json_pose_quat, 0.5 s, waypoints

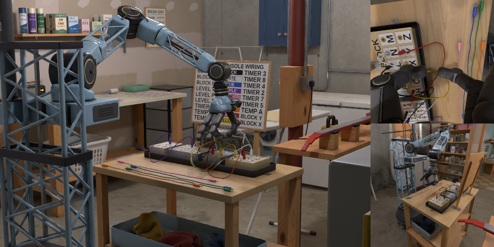R 598 -339 167, -3 -12 -99, -96 30 0, 20, tips 0 -23 158, 30 124 157, 0 21 160, -30 124 157. Base. Camera -1436 -1426 607, 83 53 -16, 53 -85 -1
{"arm": {"position": [0.598, -0.339, 0.167], "rotation": [0.050, 0.592, -0.803, 0.039], "gripper": 0.020, "thumb": [0.000, -0.023, 0.158], "index": [0.030, 0.124, 0.157], "middle": [0.000, 0.021, 0.160], "ring": [-0.030, 0.124, 0.157]}, "base": [0.000, 0.000, 0.000]}

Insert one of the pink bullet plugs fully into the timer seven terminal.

{"arm": {"position": [0.508, -0.313, 0.110], "rotation": [0.176, 0.637, -0.742, 0.114], "index": [0.030, 0.125, 0.157], "ring": [-0.030, 0.123, 0.158]}}
